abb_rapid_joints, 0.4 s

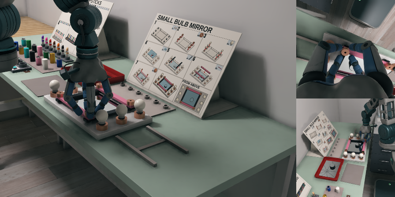R joints -4 53 12 136 0 31 -117, 406 -191 61, 0 0 -100, 37 93 0, 35, tips 0 -27 158, 27 0 158, 0 27 158, -26 0 158. Torso joints 588. Camera -69 -1047 501, 58 72 -38, 79 -62 4
MoveAbsJ [-4.1,52.6,12.4,136.2,-0.1,31.3,-116.5], vmax, fine, tool0;
g_MoveTo 34.5;
Set_thumb [0.0,-26.5,157.8];
Set_index [27.0,0.0,157.7];
Set_middle [0.0,27.0,157.7];
Set_ring [-26.5,0.0,157.6];
Set_torso [588.2];

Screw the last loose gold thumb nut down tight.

MoveAbsJ [-4.1,52.8,12.5,136.4,-0.1,30.9,-116.4], vmax, fine, tool0;
g_MoveTo 26.9;
Set_thumb [0.0,-20.5,157.8];
Set_index [21.0,0.0,157.7];
Set_middle [0.0,21.0,157.7];
Set_ring [-21.5,0.0,157.6];
